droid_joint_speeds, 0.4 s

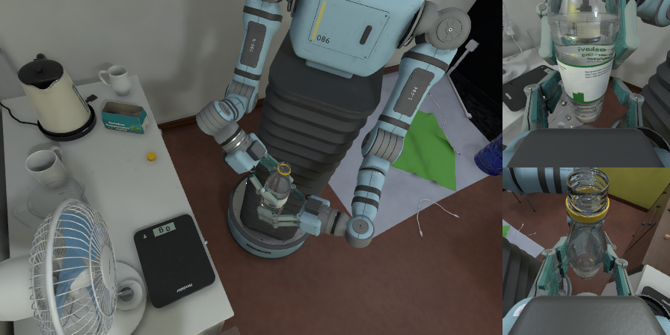R joints 22 0 102 56 -101 -57, 422 -29 1073, 14 81 -57, 98 -18 0, 56. L joints 33 -3 49 71 -95 -99, 420 -33 1009, -16 -95 -26, -99 17 0, 87. Torso joints 490. Camera 815 -41 1684, -57 -9 -82, -32 94 12

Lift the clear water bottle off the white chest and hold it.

[0.00, 0.01, 0.00, 0.01, 0.00, 0.00, 0.58, 0.00, -0.01, 0.01, -0.01, 0.00, 0.01, 0.57, 0.000]
